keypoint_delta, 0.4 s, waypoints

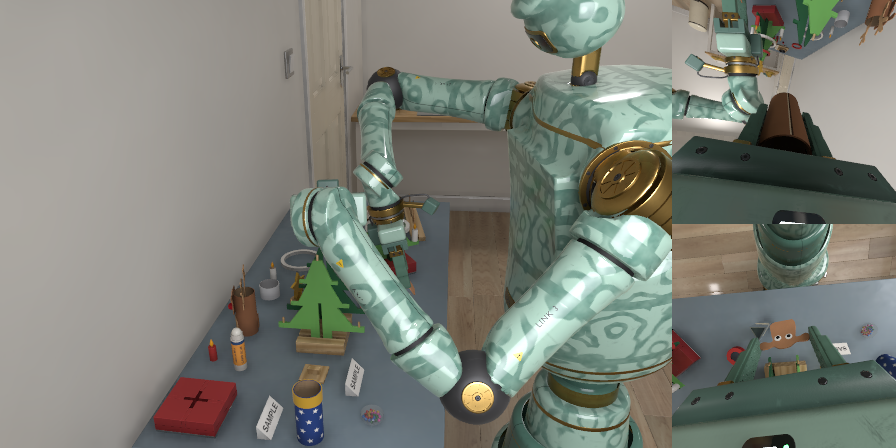R 111 562 1029, 23 97 -3, -4 -3 -100, 66. L -22 365 912, 2 30 95, -100 0 2, 45. Base. Camera 1484, -2 40 92, 100 4 0

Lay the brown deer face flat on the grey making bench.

R500499501498501494499501503 L500499501503502499494503500 B462539554
